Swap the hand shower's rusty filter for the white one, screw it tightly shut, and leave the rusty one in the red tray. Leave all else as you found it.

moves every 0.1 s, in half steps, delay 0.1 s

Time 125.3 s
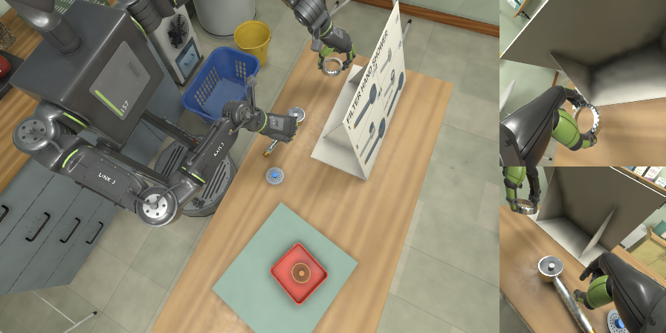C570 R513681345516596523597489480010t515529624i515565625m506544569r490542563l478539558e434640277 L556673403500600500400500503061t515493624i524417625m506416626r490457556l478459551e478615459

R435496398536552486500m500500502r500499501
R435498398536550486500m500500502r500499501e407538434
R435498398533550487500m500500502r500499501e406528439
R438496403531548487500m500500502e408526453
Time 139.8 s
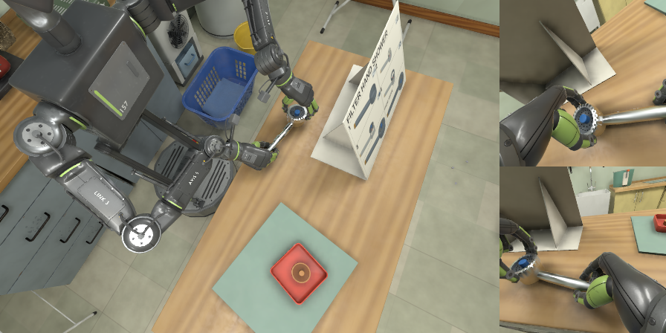C570 R503695340543572554579500438011t515528625i515564626m506543574r490540566l478539559e418658267 L526686367500600500406500534061t515493624i524418625m506416626r490457556l478459551e484618448

Rt501509498i502491497m500500497r500500497l501500498
Rt501509498i502490497
Rt500507498i500493498m500500497r500500497l501501497
Rt500505499i500495499m500500497r500500497
Rt500503499i500496499m500500497r500500497l500500498
Rm500500497r500501498l500500498
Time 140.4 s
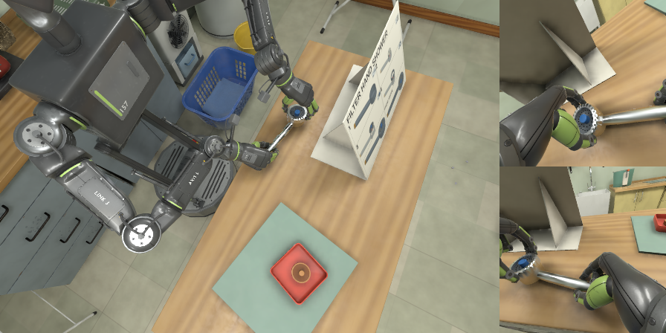C570 R503695340543572554579500438010t515528624i515563625m506544569r490540561l479540556e418659267 L526686367500600500406500534061t515493624i524418625m506416626r490457556l478459551e484618448

hold
Rr499501499l500501499 L496504501500514500500
L494506500501536498500e493496517
L496502501501552498500
L495500503500562500500e489488522
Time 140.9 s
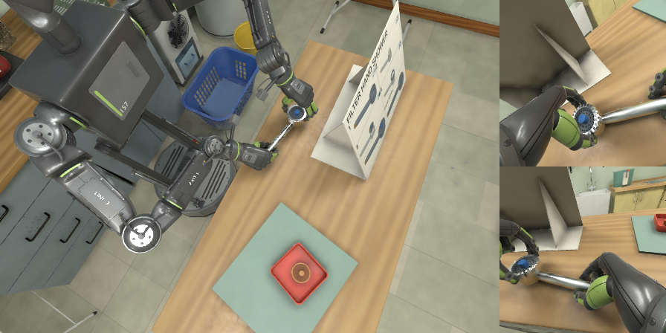C570 R503695340543572554579500438010t515528624i515563625m506544567r490541560l479541554e418659267 L525686367500600500411500546061t516493625i524418625m506417626r490457556l478459551e483617450

L497500503500564500500
L497500503501564498500
L499500504499560497500
L499498504499558497500
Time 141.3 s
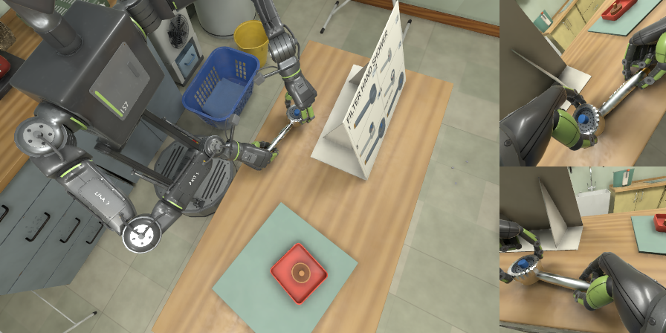C570 R503695340543572554579500438011t515528624i515563625m506544567r490541560l478541554e418659267 L525687367499600501442499582061t516493625i524418625m506416626r490457556l478459551e482616453

L499500504499562497500e504554499
L499500502500572500500t500461492e507576485
Rr500501500 L499500504500578500500e513570466
Rt499505499 L498500506500586500500
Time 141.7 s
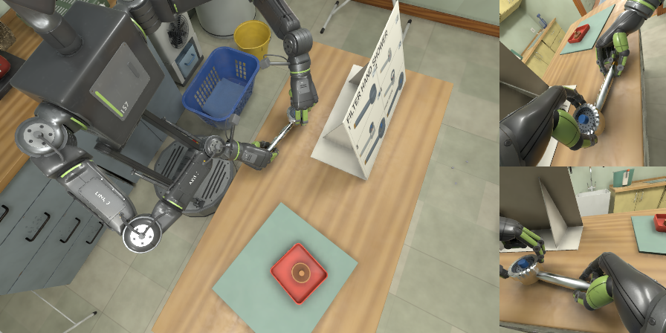C570 R503695340543572554579500438011t516528624i515563625m506544567r490541560l478541554e418659267 L525687367500600501487499599061t517493625i524417625m506416626r490457556l478459551e483626452

Ri501495499 L498500506500590500500
Rt499506499m500500499r500501499 L497502503500594500500
Rt499507498i501493498m500501498r500501498l500500499 L499502504500594500500
Rt500509498i501492497m500500497l500501498 L499502504500580500500e516494402
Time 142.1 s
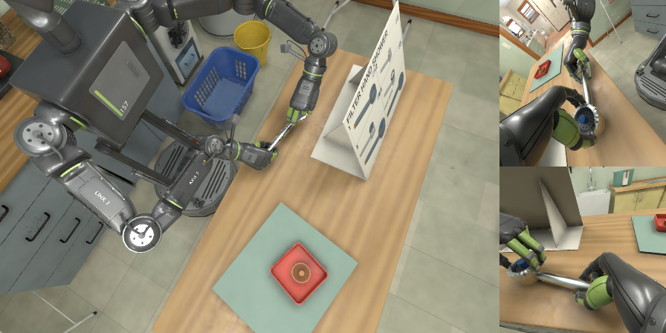C570 R503695340543572554579500438010t516528624i516563626m506544567r490542560l478541554e418659267 L525687368500600500552500585061t516493624i524417625m506416626r490457556l478459551e487632437

Rt500509498i501491497m500500497r500501498 L497500501502560501500
Rt499510498i501490497m500500498r500501498l500501498 L497500501502534501500
hold
Rt499507498i501493498m500501499
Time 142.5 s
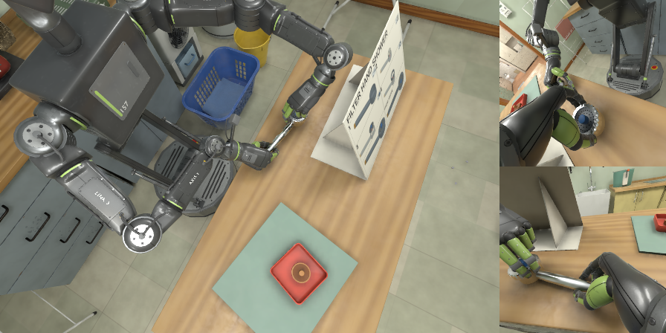C570 R503696340543572554579500438010t516528624i515562625m506544564r490543557l478542552e418659267 L525686368500600500584500554061t516493624i524417625m506416626r490457556l478459551e489631421

Ri501492498 L497500503
Rt500510497i502490497 Lt501471496i499514498m501515497
Lt500490500i500505500m500505500
Rt500511497i502489497 Lt501501500i500499500m500499500
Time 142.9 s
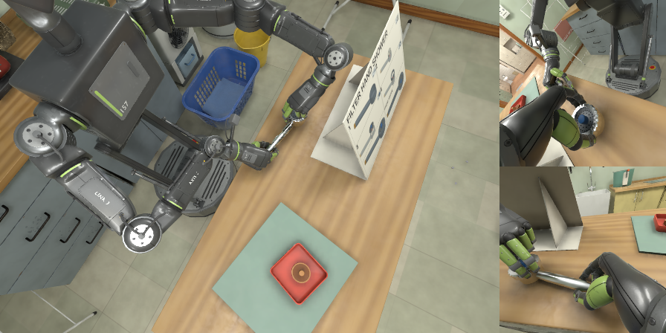C570 R503695340543572554579500438010t515528624i515562625m506545563r490543556l478542551e418659267 L525686368500600500585500553062t514493624i524417625m506416626r490457556l478459551e489631421

Lt501503500i500497500m499497500
Lt501505500i500496500m500496500
Rt500509498i501491497r500500499 Lt500510500i500489500m500490500r500502504l500500503
Rt499506499i500494498 Lt500506500i499491500r500501503l500501503
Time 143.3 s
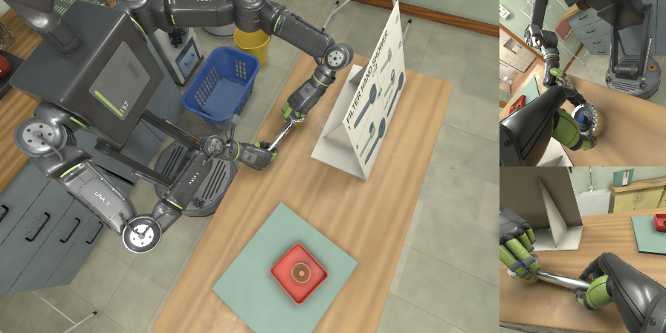C570 R503696340543572554579500438010t515529624i516562625m506545563r490543556l478542551e418659267 L525687368500600500585500553069t515496624i524413625m505412626r490457556l478459551e489631421

Rt499504499i500495499m500499502r500499501l501499501 Lt500502500i499496500m501496500r500502507l501502506
Rm500499503r500499502l501499502 L496498499500496500500t500498500m501501499
Rr500499503 L496498499500474500500i500501500r500500504l500500503
Rm500500502 L496496499500444500500r500500502l500500502e494498567
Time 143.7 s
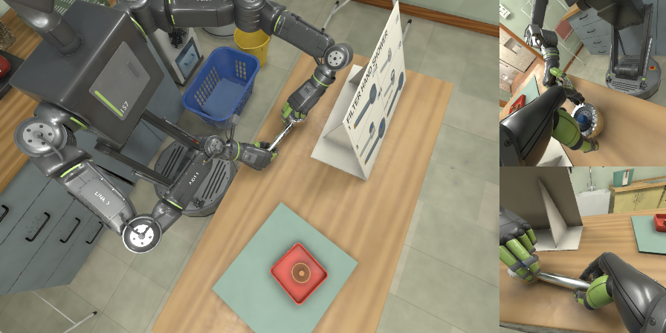C570 R503695340543572554579500438010t515528624i515563626m507544564r490542557l478541552e417659267 L525687368500600500584500554082t515502624i523406626m506405626r490460563l479461557e489632422

L496494499501418498500r500500502
L496494499501400498500
L496496499498402499500l501500501e476492591
L499496497498410499500r500500501e475474574
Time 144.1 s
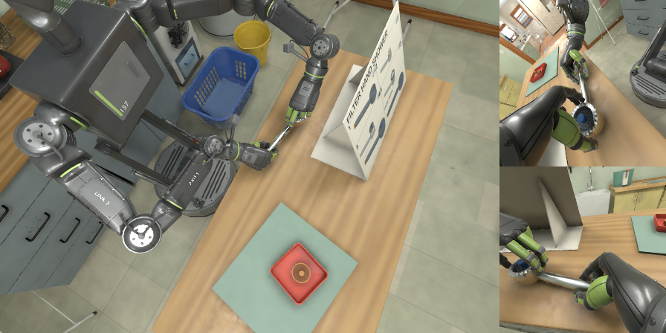C570 R503695340543572554579500438010t515528624i515563626m507544566r490542559l479541553e417658267 L525687368500600502541498591080t515501624i523406625m506406625r490459565l478461559e486631441

L499494496498416499500
L497496495498426499500e487468534
L497496497498432499500
L496496499498434499500
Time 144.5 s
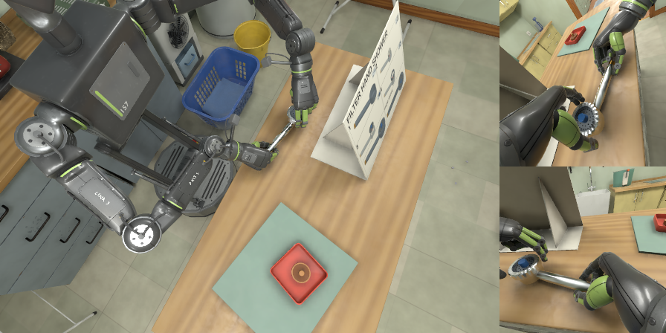C570 R503695340543572554579500438010t515528624i515563626m507544566r490542559l479541553e418659266 L525687368500600501478499598080t515501624i523406625m506406625r490459566l479461560e482625453

L498496499498434499500e498492506
L499498497499436502500
L499498497499434502500
L499498497500424500500
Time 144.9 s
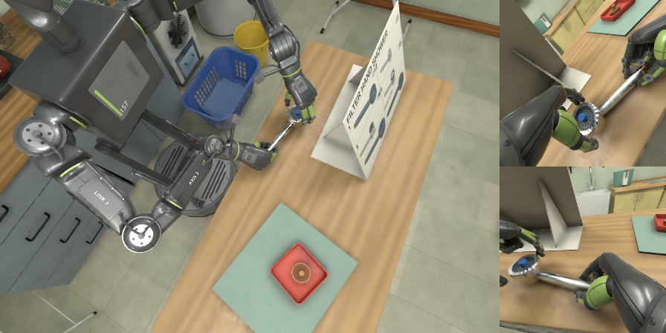C570 R503695340543572554579500438010t515528624i515563626m507544566r490542559l479541553e417658267 L525687368499600500434499575080t515501624i523406625m506406625r490459566l479461560e481622455

L499496497501412498500
L500496500500404500500
L500496500500396500500
L497498501502392501500e527508406
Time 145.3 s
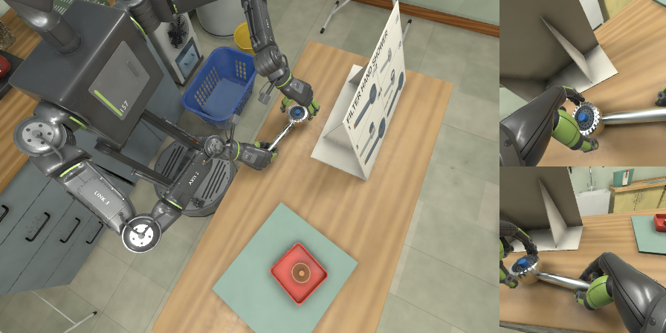C570 R503695340543572554579500438010t515528624i515563626m507544566r490542559l479541553e417658267 L526686368500600500402500521080t515501624i523406625m507406625r490459566l479461560e484624447

L497498501502390501500
L497498501502390501500e516510400
L495500503501390503500e510500399
L493498502501400503500e505480409
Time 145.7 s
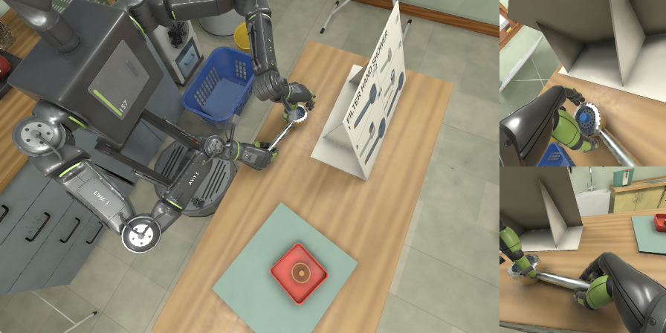C570 R503695340543572555579500438010t515528624i515563626m507544566r490542559l479541553e417658267 L526687368500600499419500442080t515501624i523406625m507406625r490459566l479461560e489626428

Rt500505499m500500501l500499501e501500498 L496498501501418503500e498466424
Re503502499 L496498501502444501500e498476447
L497492501500476500500
hold
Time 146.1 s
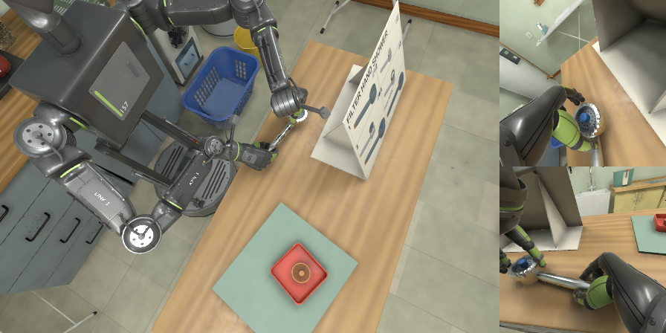C570 R503695340543572554579500438010t515528624i515563626m507544567r490542559l478540554e418658267 L526686368500600500467500406080t515501624i523406625m507406625r490459566l479461560e489621412

hold
hold
hold
Lt500496500i500505500m500505500
hold
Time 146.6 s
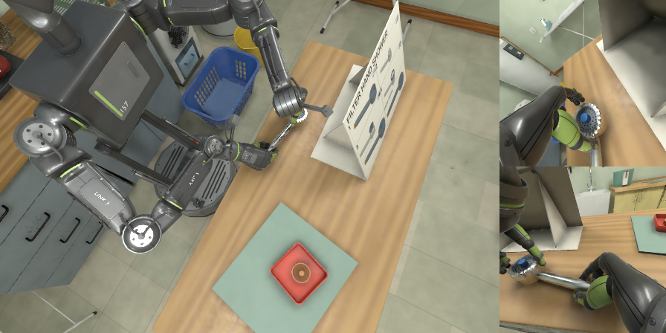C570 R503695340543572554579500438010t515528624i515563626m507544567r490542559l478540554e418658267 L525686368500600500469500405079t515500624i523406625m507406625r490459566l479461560e489620412

Lt500496500i500505500m500505500
Lt500496500i500505500m500505500
Lt500499500i500505500m500505500
Lt500501500i500505500m500505500
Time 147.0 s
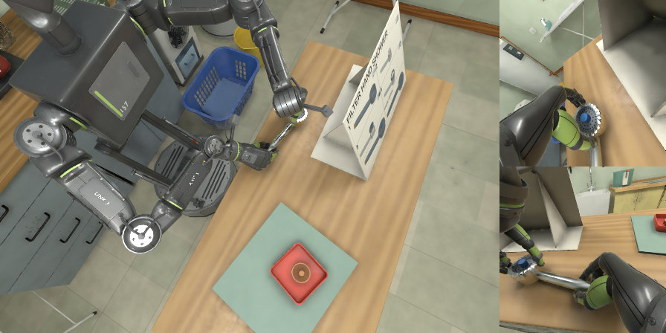C570 R503695340543572554579500438010t515528624i515563626m507544567r490542559l478540554e418658267 L525686368500600500469500405068t515496624i523414625m506413625r490459566l479461560e489620412

Li500505500m500505500
Li500499500m500505500
Lt500494500i500502500m500502500
Lt501479500i500509500m500507499r500500498l500500498
Lt502466496i499516498m499514497r500500497
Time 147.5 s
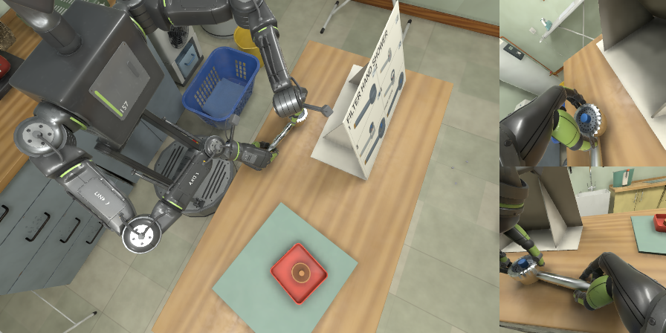C570 R503695340543572554579500438010t515528624i515563626m507544567r490542559l478540554e418658267 L526686369500600500469500405066t515497624i523416625m506417625r490459566l479461560e489620412

L498498499t502463495i499518498m499517496r500500497l500500497
L498498499500504500500t503463493i498520497m500519495r500500497
L498498499500528500500m500519495r500500497l501500498
L500498500501556498500r500500497l501499498
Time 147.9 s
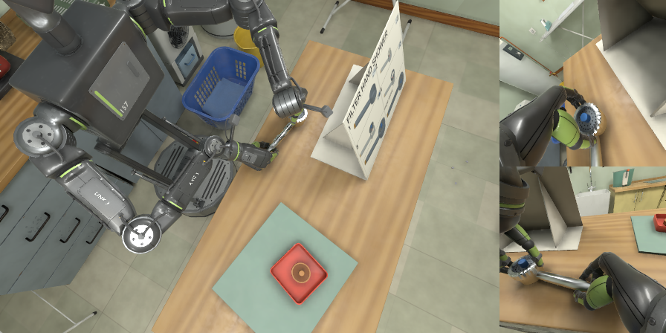C570 R503695340543572554579500438010t515528624i515563626m507544567r490542559l478540554e418658267 L525686368500600500468500405062t515494625i524417626m506418625r490460563l479460557e489620412

L500498500501582498500r500500497l501499498e500476554
L497498501500598500500l500500498
L496498499500608500500t501463494r500499497l500500498
L496496499500608500500e486484586
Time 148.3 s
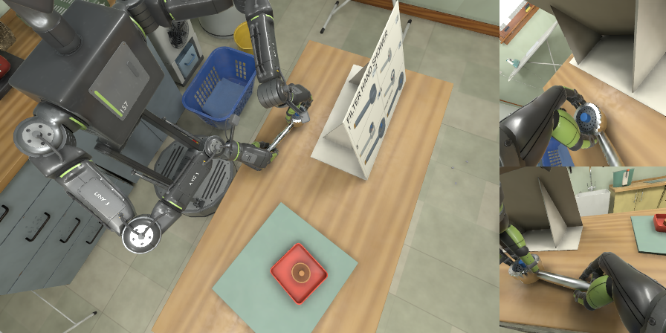C570 R503695340543572554579500438010t515528624i515563626m507544567r490542559l478540554e418658267 L526686368500600500421500439062t516494624i524417625m506418625r490460559l479460554e489616424

L496496499500608500500l500499498
Rt500506499i501493498 L494496498498606499500
Rt500507499i501492498m500500499r500500499l501501499 L495496496498598499500r499499499e478500573
Rt501508498i501491497m500500498r500501498 L497496497498590499500e481488548
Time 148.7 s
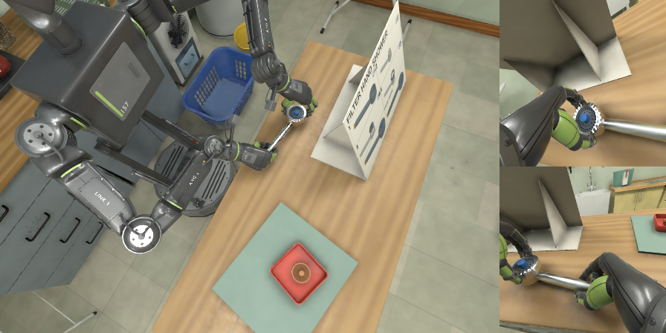C570 R502695340543572554579500438010t514528624i515563626m507544567r490542559l478540554e418659266 L526687368499600501401499517062t514494624i523417625m506418625r490459557l479459552e485615444

Rt502510498i502490497m500501497l500501498 L497496497498578499500
Rt502511497i502489496r500501498 L497496497498568499500e490492518
L498496499498560499500
Rm500500499 L498496499501558498500
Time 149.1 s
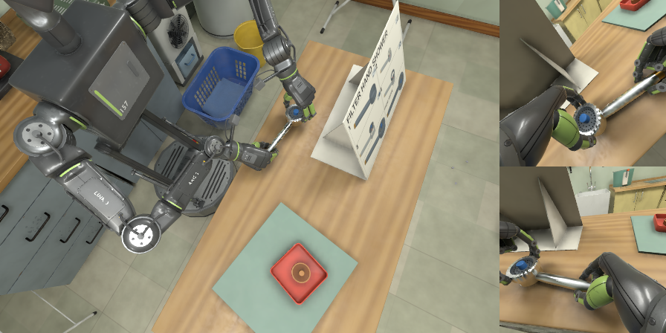C570 R503695340543572554579500438010t515528624i516562625m507545564r490543557l478541552e417658266 L525687368499600501429499570062t514494624i523417625m506418625r490458557l479459551e482612452

Rl500501499 L498496499501556498500
Rt501507499i501492498 L498496499500560500500e503554505
Rt501504499i500495499m500500501r499500500l501500500 L498496499500562500500e507568498
Rm500500502r500499502l501499502 L497498501500564500500e507564483
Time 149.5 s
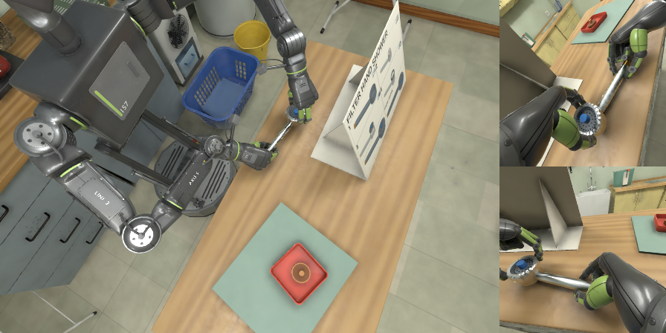C570 R503695340543572554579500438010t515529624i516562625m507545563r490543556l478542551e418658267 L525687368500600501466499594062t514494624i524417625m506418625r490458557l478459551e482618453

Rm500499503 L496496499501578498500e514562462
Rr500499502l500499502 L496498501501590498500
L496498501500600500500
Rt501506499 L497498501500606500500
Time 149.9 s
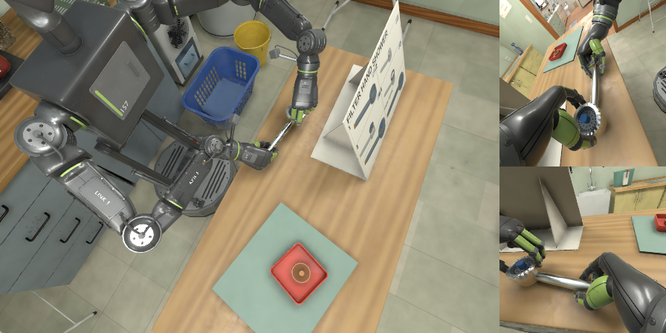C570 R503695340543572555579500438010t515528624i515562625m507544566r490542558l479541553e418658267 L525687368500600501523499597062t515494624i524417625m506418625r490458557l478459551e485631446

Rt500507499i501493498 L497498501500594500500
Rt500508498i501492498m500501499r500501499l501500499 L497498501501576498500e516490400
Rt500509498i502491498r500501498l500501499 L497496501501546498500
Rt500510497i502490497m500501498l500501498 L497496501501518498500
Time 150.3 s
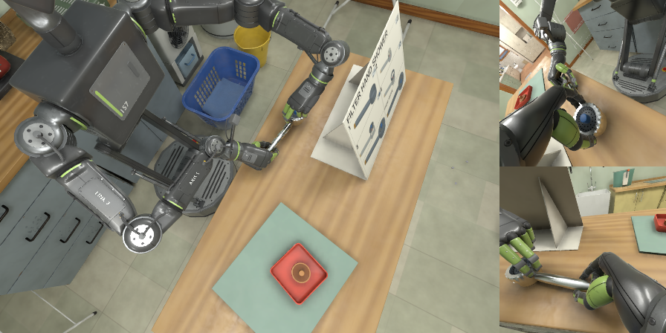C570 R503695340543572554579500438010t516528624i515562625m507544566r490542559l478541553e418658267 L525687368499600500580501560062t515494624i524417625m506418625r490458557l478459551e489632424

Rt500511497i502489496r500501498
Rm500500498
Lt503468496i499517498m500516497r500499499l500499500
Ri501490497 Lt501487500i499507500m500507499
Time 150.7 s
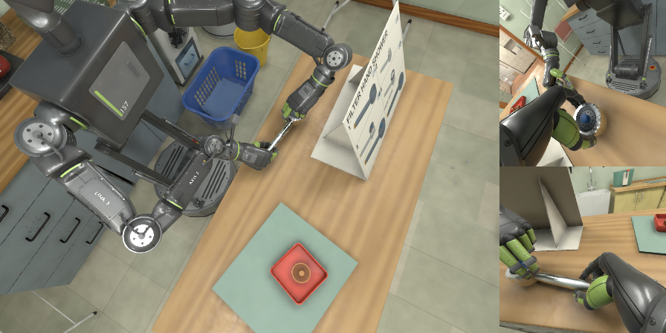C570 R503695340543572554579500438010t516528624i516562625m507545563r490543556l478541551e418658267 L525687368500600500585500553062t514494624i524417625m506418625r490458557l478459551e489631422

Lt500501500i500499500m500499500r500501500l500501500
Lt500503500i500497500m500497500r500501500l500501500
Lt500504500i500496500m500496500
Rt499509498i501491498 Lt500508500i500491500m500489500r500501502l500500502
Rt499506499i501494499 L497498501t500505500i500491500m500489500r500501506l501501503
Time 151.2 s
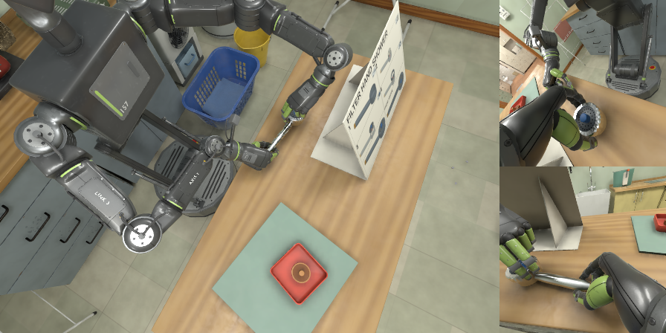C570 R503696340543572554579500438010t516528624i516562625m507545563r490543556l478541551e418658267 L525686368500600500585500553071t515498624i524412626m506413625r490458556l478459551e489631422

Rt499504499i500495499m500500502r500499501l501500501 Lt500501500i500495500m500494500l501502504
Rm500500503r500499502 L496498499502498501500l501501505
Rl501499502 L496498499500478500500i500501500m500502500r500500502l500500503
Ri501495498m499500502 L498498499500450500500r500500502l500500503
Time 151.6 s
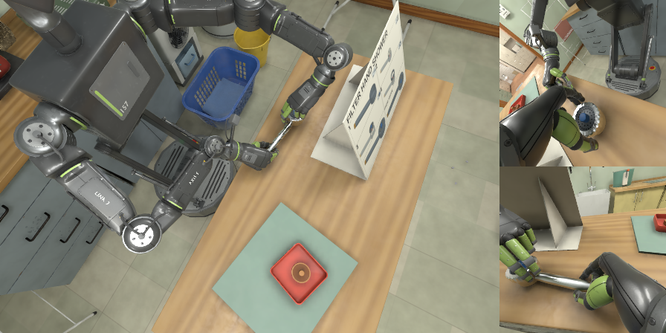C570 R503695340543572554579500438010t515528624i515563626m507545565r490542558l479541552e418658267 L525687368500600500583500555081t514501624i524405626m506405626r490459562l479461557e489631422

L497496501500422500500r500500502e490500587
L498496499500402500500r500500502
L498494499498398499500r500500502l501500501
L497496497498404499500e476476578
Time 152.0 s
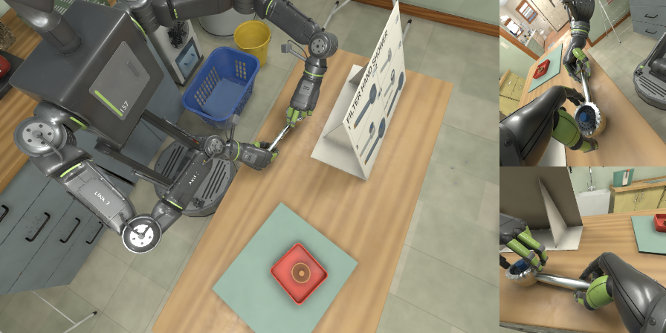C570 R503695340543572554579500438010t515528624i515563625m506545566r490542558l479541553e418658267 L525687368500600501535499594080t514501624i524406626m506406625r490460565l478461559e486631440

L497496497498412499500
L497496497498424499500
L497496497498432499500e490468524
L497496497500436500500
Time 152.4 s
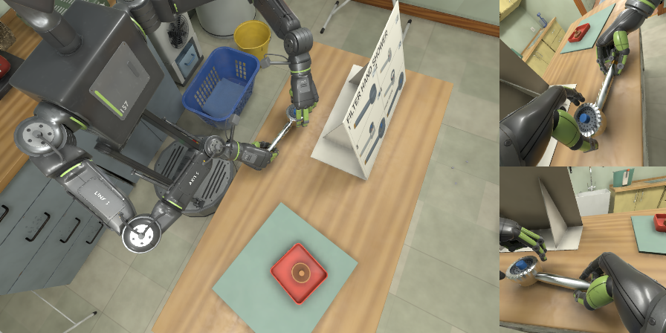C570 R503695340543572554579500438010t515528624i515563625m506545566r490542558l479541553e418658266 L525687368500600501473499596080t514501624i524406626m506406625r490460566l479461559e482626453

L496496499500434500500e498490506
L496498499500434500500
L498498499498432499500
L499498497500426500500
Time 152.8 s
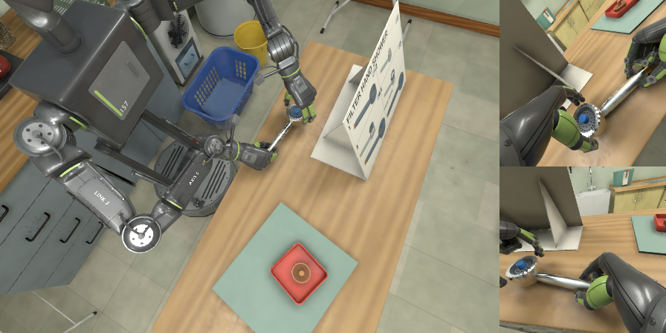C570 R503695340543572554579500438010t515528624i515563625m506545566r490542558l479541553e418658267 L525687368500600501430499572080t514501624i524406626m506406625r490460566l479461559e481622455

L499498497500414500500
L501498498500406500500
L499498497500398500500
L498498499502392501500e527506412
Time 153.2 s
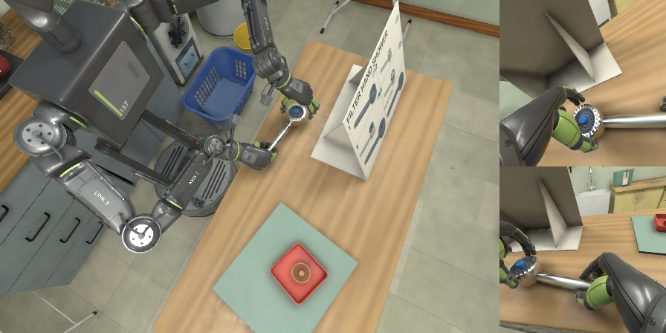C570 R503695340543572554579500438010t515528624i515563625m506545566r490542558l479541553e418658267 L526687368499600500401499513080t514501624i524406626m506406625r490460566l479461559e484624448

L498498499502390501500
L497498501502390501500e517514398
L496500501501390503500e510504399
L496500501501398503500e506478408
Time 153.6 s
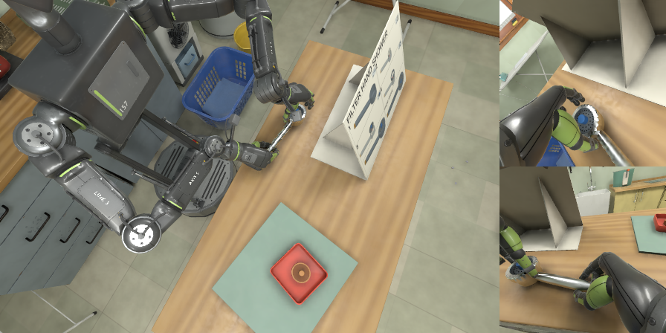C570 R503695340543572554579500438010t515528624i515563625m506545566r490542558l479541553e418658267 L526686368500600499424500435080t514501624i524406626m506406625r490460566l479461559e489626428

Re503504499 L494500500502416501500e501468423
Rt500506499i501494499r500500501e502502501 L496494501502442501500e498474447
Rt500505499i501495499 L497494501500474500500
L497498501
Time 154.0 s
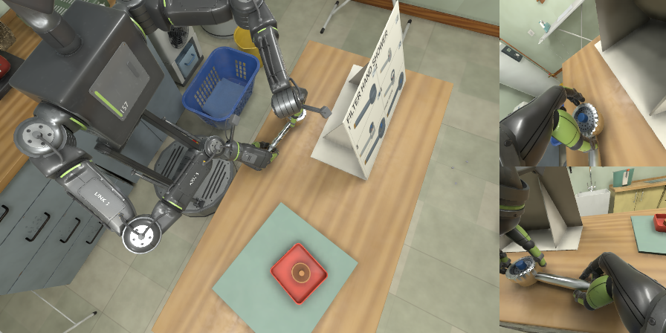C570 R503695340543572554579500438010t515528624i516563625m506545566r490542559l479540553e418658267 L526686368500600500469500405080t514501624i524406626m506406625r490460566l479461559e489621413

hold
hold
Lt501495500i500504500m500505500
hold
Lt500496500i500504500m500505500
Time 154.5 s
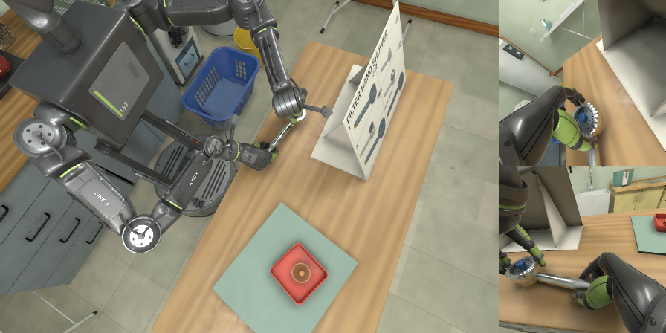C570 R503695340543572554579500438010t515528624i516563625m506545566r490542559l479540553e417658267 L526687368500600500469500405075t515498624i524408626m506409625r490460566l479461559e489621412

Lt500496500i500504500m500505500
Lt500496500i500504500m500505500
Lt500496500i500504500m501500500
Lt500501500i500504500
Lt500499500i500499500m500501500
Lt501487500i500505500m500508499r500500499l500500499
Lt501473497i499512499m500514497r500500497l500500497
Lt502463493i498519498m500519496
